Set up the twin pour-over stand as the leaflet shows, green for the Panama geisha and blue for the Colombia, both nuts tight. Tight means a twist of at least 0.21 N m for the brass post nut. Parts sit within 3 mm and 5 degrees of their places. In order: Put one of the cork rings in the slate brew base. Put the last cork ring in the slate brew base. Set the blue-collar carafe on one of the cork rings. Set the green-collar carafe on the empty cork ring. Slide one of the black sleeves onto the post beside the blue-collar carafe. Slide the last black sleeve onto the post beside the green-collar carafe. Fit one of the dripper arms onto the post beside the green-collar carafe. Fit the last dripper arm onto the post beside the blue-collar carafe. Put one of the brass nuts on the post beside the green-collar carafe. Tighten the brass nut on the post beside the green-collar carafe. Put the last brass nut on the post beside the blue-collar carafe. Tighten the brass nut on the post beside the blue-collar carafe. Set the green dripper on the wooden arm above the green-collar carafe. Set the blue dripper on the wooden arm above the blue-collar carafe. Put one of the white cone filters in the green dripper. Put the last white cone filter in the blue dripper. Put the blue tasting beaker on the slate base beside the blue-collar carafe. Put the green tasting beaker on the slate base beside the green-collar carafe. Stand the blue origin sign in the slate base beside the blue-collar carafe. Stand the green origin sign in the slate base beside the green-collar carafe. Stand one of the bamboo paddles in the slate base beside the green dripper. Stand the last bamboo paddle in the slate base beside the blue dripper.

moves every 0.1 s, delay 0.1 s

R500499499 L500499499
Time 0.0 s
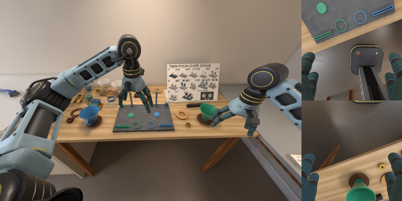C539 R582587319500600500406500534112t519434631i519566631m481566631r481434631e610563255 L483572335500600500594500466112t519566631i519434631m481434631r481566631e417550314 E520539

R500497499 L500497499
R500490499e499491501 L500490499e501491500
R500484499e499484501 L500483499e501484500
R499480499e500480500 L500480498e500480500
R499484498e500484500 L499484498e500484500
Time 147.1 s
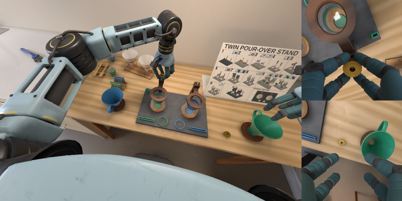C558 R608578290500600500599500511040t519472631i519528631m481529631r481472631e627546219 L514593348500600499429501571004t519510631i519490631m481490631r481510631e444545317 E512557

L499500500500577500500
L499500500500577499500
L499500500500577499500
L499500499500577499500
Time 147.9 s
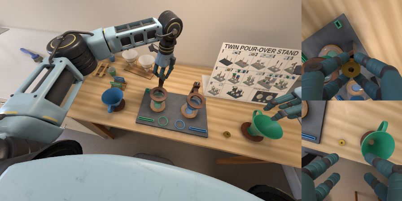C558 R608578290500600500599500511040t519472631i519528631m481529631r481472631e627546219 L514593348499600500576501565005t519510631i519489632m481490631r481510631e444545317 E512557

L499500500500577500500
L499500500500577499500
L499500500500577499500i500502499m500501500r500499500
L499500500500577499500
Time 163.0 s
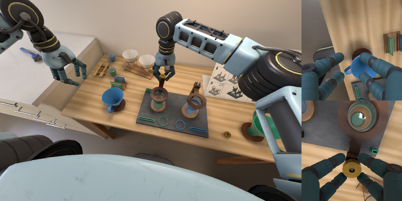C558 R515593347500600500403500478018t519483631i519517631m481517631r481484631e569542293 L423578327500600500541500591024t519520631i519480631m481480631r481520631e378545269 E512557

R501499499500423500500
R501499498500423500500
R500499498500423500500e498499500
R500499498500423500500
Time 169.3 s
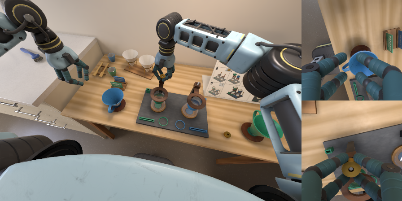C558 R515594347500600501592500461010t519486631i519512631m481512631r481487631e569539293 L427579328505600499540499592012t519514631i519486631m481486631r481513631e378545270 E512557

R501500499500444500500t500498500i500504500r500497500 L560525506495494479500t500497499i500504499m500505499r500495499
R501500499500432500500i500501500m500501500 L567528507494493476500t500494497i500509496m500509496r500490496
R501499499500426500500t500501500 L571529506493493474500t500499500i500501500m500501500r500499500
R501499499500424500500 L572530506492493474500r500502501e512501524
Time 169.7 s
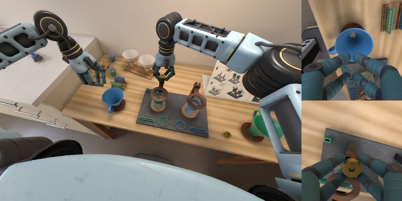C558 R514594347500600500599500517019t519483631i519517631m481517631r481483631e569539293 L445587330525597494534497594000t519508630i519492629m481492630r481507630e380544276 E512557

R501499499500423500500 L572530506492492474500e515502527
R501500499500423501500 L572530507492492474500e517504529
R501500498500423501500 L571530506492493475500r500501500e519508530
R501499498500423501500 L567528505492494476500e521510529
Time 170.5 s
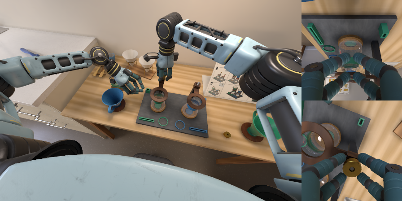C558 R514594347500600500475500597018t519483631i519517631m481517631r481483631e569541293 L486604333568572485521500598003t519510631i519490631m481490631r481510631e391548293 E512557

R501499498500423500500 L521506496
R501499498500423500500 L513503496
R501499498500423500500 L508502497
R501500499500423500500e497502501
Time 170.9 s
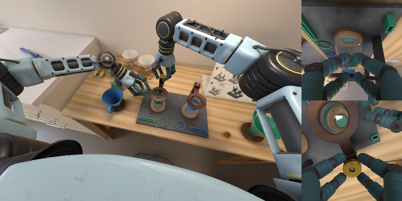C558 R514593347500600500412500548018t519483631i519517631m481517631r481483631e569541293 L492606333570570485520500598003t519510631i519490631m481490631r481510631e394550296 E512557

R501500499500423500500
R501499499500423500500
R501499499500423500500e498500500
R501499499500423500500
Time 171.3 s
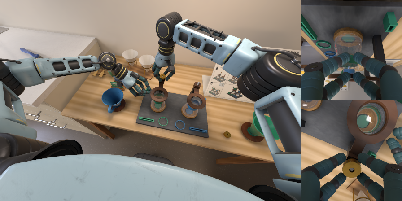C558 R514594347500600499405500468018t519483631i519517631m481517631r481483631e568542293 L493606333570569486520500598003t519510631i519490631m481490631r481510631e394550296 E512557

R501499498500423500500
R501499498500423500500
R501499498500423500500e498501501
R501500499500423500500
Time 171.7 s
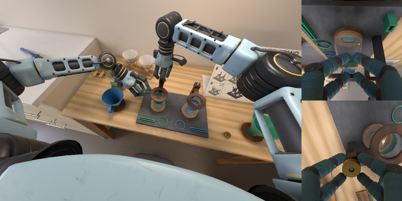C558 R514593347501600499460500408018t519483631i519517631m481517631r481483631e568543293 L493606333570569486520500598003t519510631i519490631m481490631r481510631e394550296 E512557

R501500499500424500500
R500500499500431501500
R500499498501442501500e500501501
R501499498501461501500
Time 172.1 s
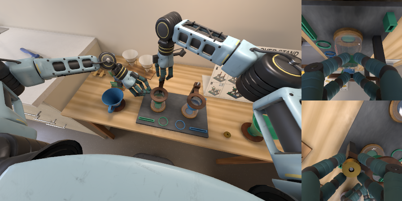C558 R514594347500600500543500410018t519483631i519517631m481517631r481483631e568544293 L493606333570570486520500598003t519510631i519490631m481490631r481510631e394550296 E512557

R501499498
R501499499500491500500
hold
hold
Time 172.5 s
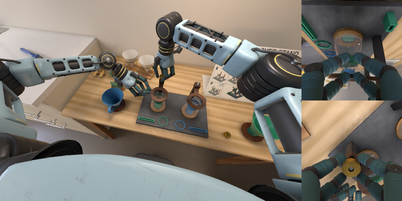C558 R514593347500600500559500419018t519483631i519517631m481517631r481483631e569543293 L493606333570570486520500598003t519510631i519490631m481490631r481510631e394550297 E512557

hold
Rt500505500i500495500m500495500r500505500
R501500498
Rt500505500r500505500
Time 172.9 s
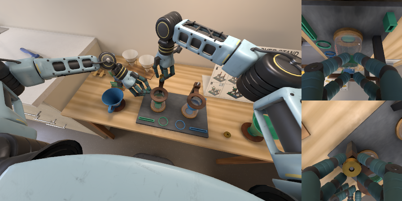C558 R514593347500600500560500420014t519486631i519515631m481515631r481485631e568543293 L493606333570570486520500598003t519510631i519490631m481490631r481510631e394550296 E512557

Rt500504500i500495500m500496500r500505500
Rt500503498i500496498m500496498r500504498
Rt500506497i500492496m500492496r500507496
R501499498500502500500t500503498i500497498m500496498r500503498
R501499498500509500500t500503499i500497499r500503499
R501498498500520500500t500504498i500496498m500495498r500504498
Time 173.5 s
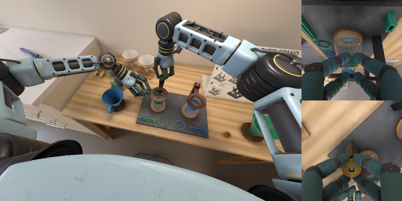C558 R514594347500600500559500419004t519490630i519509629m481510630r481491629e569543293 L493606333570570486520500598003t519510631i519490631m481490631r481510631e394550296 E512557

R501499498500539500500r500505498e497498501
R501499499501556500500t500504499i500495498m500494498r500506498
R501499499501568500500t500504499m500495498
R501499499500574500500i500495498m500494498r500506498
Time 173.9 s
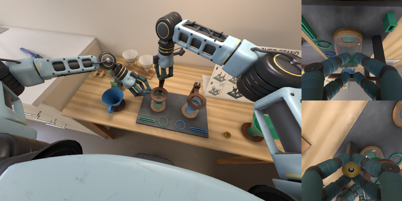C558 R514594347500600500521500402000t519492629i519507629m481508629r481493629e569543293 L493606333570569486520500598003t519510631i519490631m481490631r481510631e394550296 E512557

R501499499500576500500t499505498i500493497m500492497r500507497e496498501
R501499498500577500500t499505498i500492497r500508497
R501499498500577500500m500492497
R501499498500577500500t500505498e497498501
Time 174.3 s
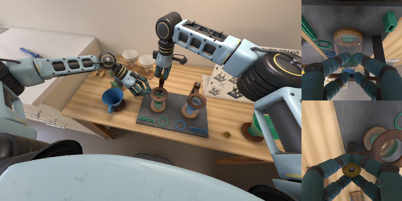C558 R514594347501600500444500417000t519493629i519506629m481507629r481493629e569543293 L493606333570569486520500598003t519510631i519490631m481490631r481510631e394550296 E512557

R501499498500577500500t500505498m500492496r500508496
R501499498500577500500
R501499498500577500500e498497500
R502499498500577500500
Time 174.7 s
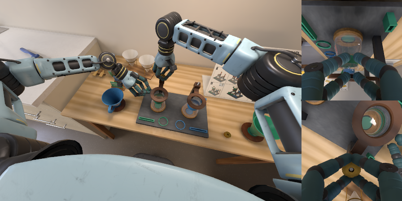C558 R514594347500600500403500475000t519494629i519506629m481507629r481494629e568542293 L493606333570569486520500598003t519510631i519490631m481490631r481510631e394550296 E512557

R501499498500577500500i500494498m500493497r500506497 L501499498
R501499498500577500500t499503499i500495498m500494498
R501499498500577500500r500505498e500499499
R501499498500577500500
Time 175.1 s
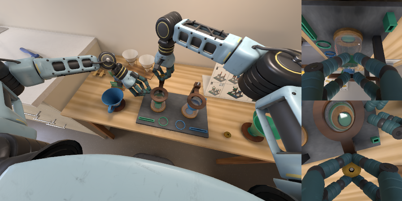C558 R514594347500600499416501554000t519494629i519506629m481507629r481494629e568541293 L493606332570569486520500598003t519510631i519490631m481490631r481510631e394550296 E512557

R501499498501577500500i500495498m500494498
R501499498501578500500t500502499i500496498m500495498r500504498e500498500
R501499498501578500500t500502500i500497499m500496499r500503499
R501499498500577500500t500501500e499496499
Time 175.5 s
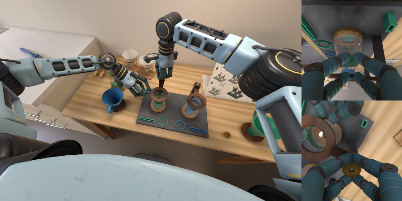C558 R514594347500600500493500600000t519494629i519506629m481507629r481494629e569541293 L493606333570569486520500598003t519510631i519490631m481490631r481510631e394550296 E512557

R501499498500577500500i500498499m500497499r500502499
R501499498500577500500t499500500i500498500m500498499r500502500
R501499498501577500500t499499500i500499500m500499500r500501500e499495500
R501499498501577500500i500500501m500499500r500499500
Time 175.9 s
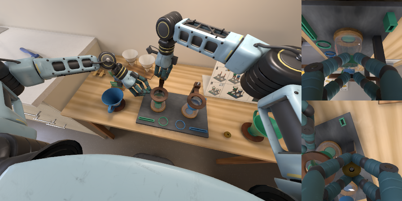C558 R514593347500600500561500580000t519494630i519507629m481507630r481494630e569540293 L493606333570569486520500598003t519510631i519490631m481490631r481510631e394550296 E512557

R501500498501577500500t499499500i500501500m500501500r500499500
R501500498500576500500
R500500498500569500500t500499501i500502501r500499501
R500500498500559500500t499500500i500500501m500499500r500501500e497497500
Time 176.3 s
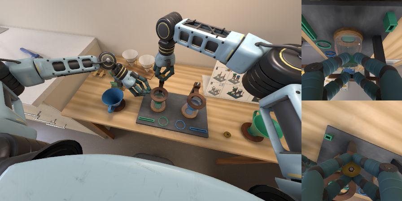C558 R514594347500600501600500510000t519492630i519507630m481508630r481493630e569539293 L493606333570569486520500598003t519510631i519490631m481490631r481510631e394550296 E512557

R501500498500540500500t500502499i500498499m500497499r500502499
Rt500502499i500498499
Rt500501500i500499500m500498500r500501500
hold
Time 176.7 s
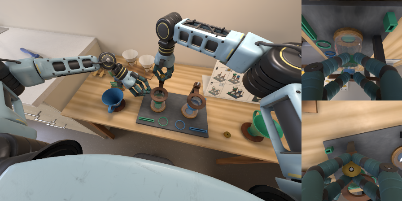C558 R514594347500600500591500459000t519492630i519507630m481508630r481493630e569538293 L493606333570569486520500598003t519510631i519490631m481490631r481510631e394550296 E512557

Ri500499500
hold
Ri500500499m500499500
Rt499499500i500502500m500502500r500499500
R500500499500499500500t499495500i500506500m500506500r500494500
R500500499500491500500t499492500i500509501m500509500r500491500
R501500498500480500500t500492501i500509502r500491501
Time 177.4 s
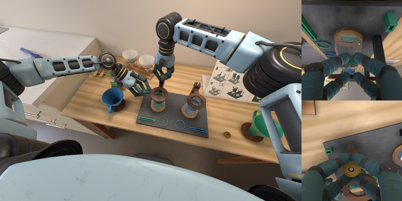C558 R514594347500600500590500457002t519491631i519508630m481509631r481492630e569538293 L493606333570570486520500598003t519510631i519490631m481490631r481510631e394550296 E512557

R501499498500461500500t500494501i500508501r500493501
R501499498500444500500t500498500i500503500r500497500
R501499499500432500500i500501500r500499500e499503500
R501499499500426501500i500499500
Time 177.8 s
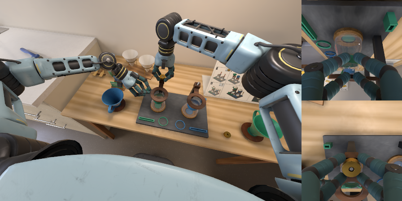C558 R514594347500600500599500489019t518483631i519517631m481516631r481483631e569539293 L493606333570570486520500598003t519510631i519490631m481490631r481510631e394550296 E512557

R501500499500424501500r500501500
R501500499500424501500e500503500
R501500499500423500500
R501499499500423500500
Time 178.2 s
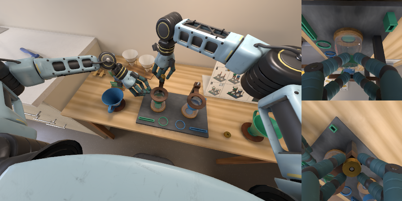C558 R514594347500600500578500563018t518483631i519517631m481517631r481483631e569540293 L493606333570570486520500598003t519510631i519490631m481490631r481510631e394550296 E512557

R500499498500423500500
R500499498500423500500e499502500
R501500498500423500500
R501500499500423500500
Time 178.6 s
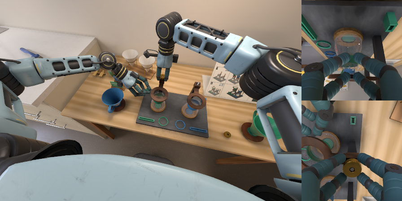C558 R514594347500600500506500600017t518483631i519517631m481517631r481484631e569541293 L493606333570569486520500598003t519510631i519490631m481490631r481510631e394550296 E512557

R501500499500423500500
R501500499500423500500e499503500
R501500499500423500500
R501499499500423500500
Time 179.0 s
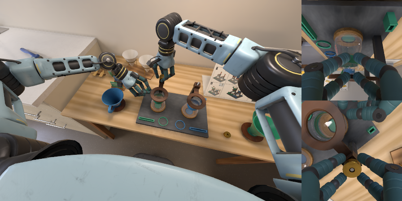C558 R514594347500600500431500572017t518483631i519517631m481517631r481484631e569542293 L493606333570570486520500598003t519510631i519490631m481490631r481510631e394550296 E512557

R501499498500423500500e498500501
R501499498500423500500
R501500498500423500500
R501500499500423500500
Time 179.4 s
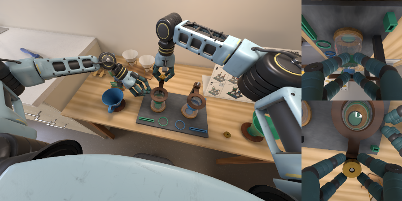C558 R514594347500600500401500488017t518483631i519517631m481517631r481484631e569543293 L493607333570569486520500598003t519510631i519490631m481490631r481510631e394550297 E512557

R500500499500423500500e496501501
R500500499500423500500
R501500498500423500500
R501499498500423500500
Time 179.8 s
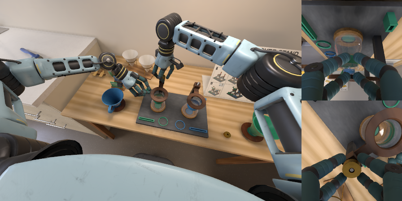C558 R514594347500600500434500425017t518483631i519517631m481517631r481484631e569543293 L493606333570570486520500598003t519510631i519490631m481490631r481510631e394550296 E512557

R501499498500423500500e499500500 L501499499
R501499499500424500500
R501500499500431500500
R501500499500441500500
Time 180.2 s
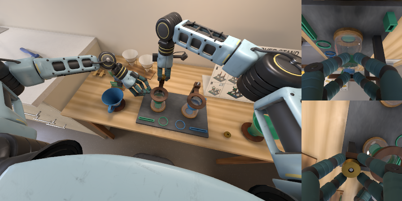C558 R514594347500600500510500400017t518483631i519517631m481517631r481484631e569543293 L493606333570570486520500598003t519510631i519490631m481490631r481510631e394550296 E512557

R501500499501460500500
hold
hold
R501499498
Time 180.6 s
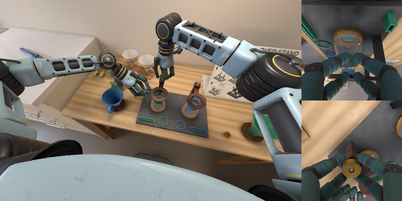C558 R514594347500600500559500419017t518483631i519517631m481517631r481484631e569544293 L493606333570570486520500598003t519510631i519490631m481490631r481510631e394550296 E512557

hold
hold
Rt500504500i500495500m500496500r500505500
hold
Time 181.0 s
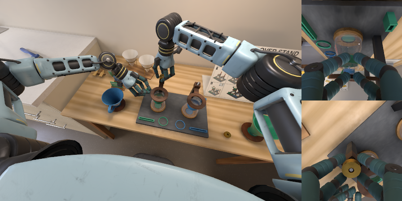C558 R514594347500600500560500420017t518483631i519516631m481517631r481484631e569544293 L493606333570570486520500598003t519510631i519490631m481490631r481510631e394550297 E512557

Rt500504500i500495500
Rt500504500i500496500m500496500r500504500
Rt501500500i500499500m500500501r500501500
Rt500503499i500495498m500496499r500505498
Rt500505497i500491495m500491496r500509495
Rt500506497i500490495r500510495
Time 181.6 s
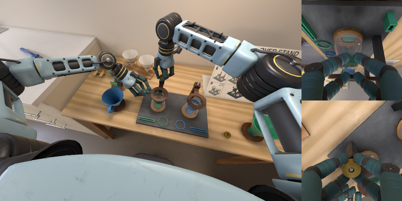C558 R514594347500600500560500420006t519488631i519510631m481512631r481489631e569544293 L493606333570569486520500598003t519510631i519490631m481490631r481510631e394550296 E512557

R501499499500501500500t500507498i500491496m500491496r500510496
R501499499500509500500i500491497m500492497
R501498499500520500500e499497499
R501498498500539500500r500509497
